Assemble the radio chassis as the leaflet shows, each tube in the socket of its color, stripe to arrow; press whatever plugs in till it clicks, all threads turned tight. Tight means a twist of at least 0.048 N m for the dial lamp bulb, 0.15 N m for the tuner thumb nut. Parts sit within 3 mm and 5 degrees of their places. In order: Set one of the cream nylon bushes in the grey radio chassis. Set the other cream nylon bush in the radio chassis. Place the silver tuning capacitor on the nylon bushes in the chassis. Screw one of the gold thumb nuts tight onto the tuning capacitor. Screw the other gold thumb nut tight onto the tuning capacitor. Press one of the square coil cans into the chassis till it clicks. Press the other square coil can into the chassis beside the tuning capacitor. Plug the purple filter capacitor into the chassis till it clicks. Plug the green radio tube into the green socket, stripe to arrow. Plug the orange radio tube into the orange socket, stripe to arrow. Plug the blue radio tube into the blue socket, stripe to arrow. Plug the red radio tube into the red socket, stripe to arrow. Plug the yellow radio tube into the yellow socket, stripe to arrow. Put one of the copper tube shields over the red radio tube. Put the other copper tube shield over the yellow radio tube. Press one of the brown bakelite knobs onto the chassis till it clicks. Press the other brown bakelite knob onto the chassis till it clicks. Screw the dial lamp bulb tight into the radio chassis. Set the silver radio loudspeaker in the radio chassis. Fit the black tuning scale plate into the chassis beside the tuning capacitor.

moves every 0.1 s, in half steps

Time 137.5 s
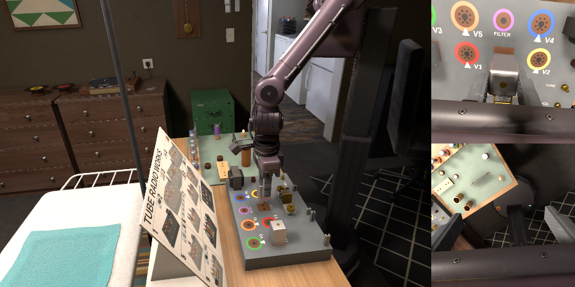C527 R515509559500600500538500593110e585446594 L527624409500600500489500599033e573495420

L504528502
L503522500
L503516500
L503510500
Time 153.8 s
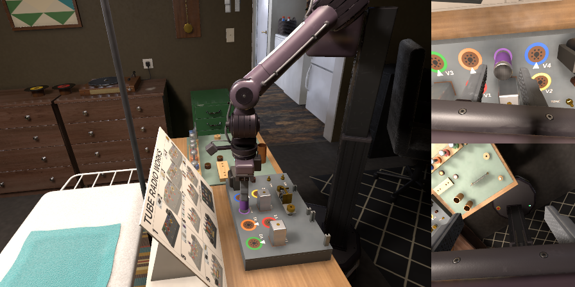C527 R515509559500600500538500593110e585446595 L512621407500600500507500600042e567503420

Re501500487 L494432526e530494494
L481452556500500500500
L468472586500498500500
L457488612500496500500
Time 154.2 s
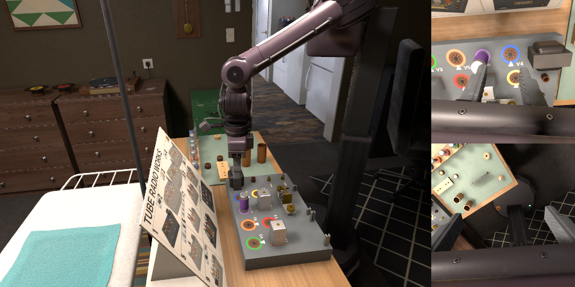C527 R516509559500600500538500593110e586445594 L507612421500600500506500600042e571503419

L450500624500494500500
L452504625500494500500
L455506623500494500500
L455506623500494500500
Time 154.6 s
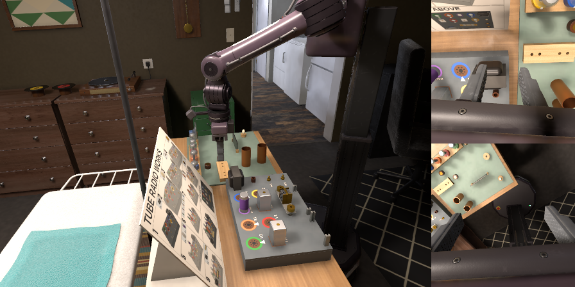C527 R515510559500600500538500593110e586445594 L495614448500600500501500600042e558507424

L454506621500494500500
L454506621500494500500
L453506624500494500500
L453506624501494502500e416526572
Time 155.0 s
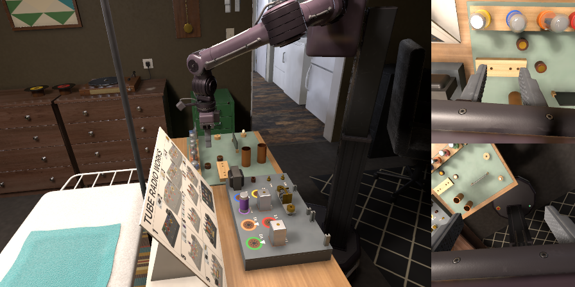C527 R515509559500600500538500593110e586445594 L484615475500600500496500600042e540514434

L452506622501494502500e421518578
L454506621500494500500
L454506621500494500500
L455506620
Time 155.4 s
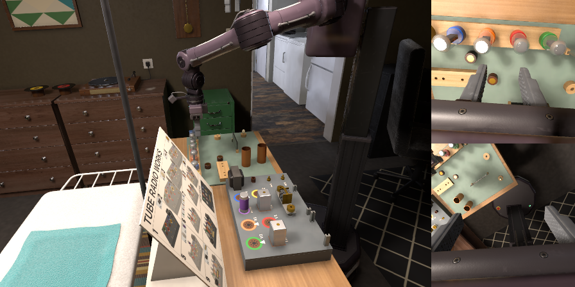C527 R515509559500600500538500593110e586445594 L473617502500600500492500600042e524518453

L460510612501496502500
L467516595
L479524559
L493528527
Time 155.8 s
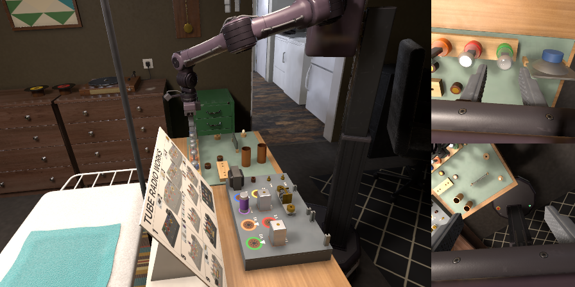C527 R515509560500600500538500593110e586445594 L466622520500600500490500599042e517523473

L500518507
L503504500
hold
hold
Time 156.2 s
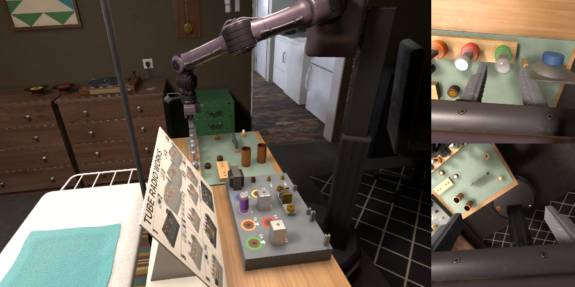C527 R515509559500600500538500593110e586445594 L466624520500600500490500599042e516524474

hold
hold
hold
hold
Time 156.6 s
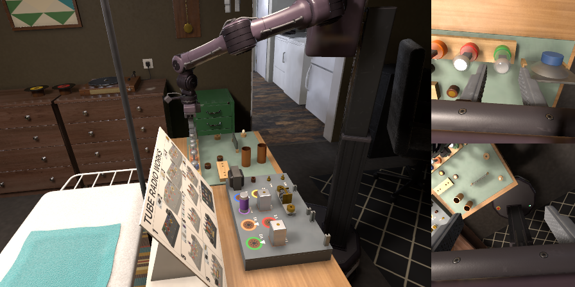C527 R515509559500600500538500593110e586445594 L466624520500600500490500600042e516524474

L506498501
hold
hold
hold
L503516500500498500500
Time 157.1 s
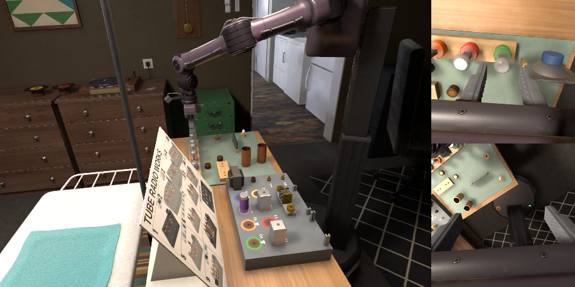C527 R515509559500600500538500593110e586445594 L466624520500600500490500599042e516525474

L503536500
L503548500500498500500
L503552500
L503548500
